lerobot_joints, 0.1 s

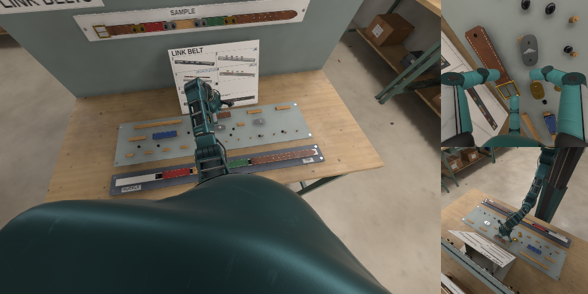R joints -32 37 72 -32 -85 -129, 564 230 43, 0 1 -100, -92 40 0, 58, tips 0 -37 143, 32 19 143, -32 19 143. Torso joints 695. Base. Head 19 62. Camera 91 21 713, 44 15 -89, 33 -95 0
{"j1.pos": -31.5, "j2.pos": 37.1, "j3.pos": 72.1, "j4.pos": -31.8, "j5.pos": -84.6, "j6.pos": -128.6, "grip.pos": 39, "thumb_x.pos": 0.0, "thumb_y.pos": -36.7, "thumb_z.pos": 143.0, "index_x.pos": 32.2, "index_y.pos": 18.6, "index_z.pos": 143.2, "middle_x.pos": -32.3, "middle_y.pos": 18.7, "middle_z.pos": 142.9, "t1.pos": 695.4, "forward.pos": 0.0, "left.pos": 0.0, "turn_left.pos": 0.0, "pan.pos": 19.0, "tilt.pos": 62.4}

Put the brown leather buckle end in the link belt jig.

{"j1.pos": -29.6, "j2.pos": 44.4, "j3.pos": 55.8, "j4.pos": -34.4, "j5.pos": -79.2, "j6.pos": -120.5, "grip.pos": 39, "thumb_x.pos": 0.0, "thumb_y.pos": -36.8, "thumb_z.pos": 143.0, "index_x.pos": 32.1, "index_y.pos": 18.9, "index_z.pos": 142.8, "middle_x.pos": -32.1, "middle_y.pos": 18.9, "middle_z.pos": 142.9, "t1.pos": 695.4, "forward.pos": -0.1, "left.pos": 0.0, "turn_left.pos": 0.0, "pan.pos": 18.9, "tilt.pos": 62.4}
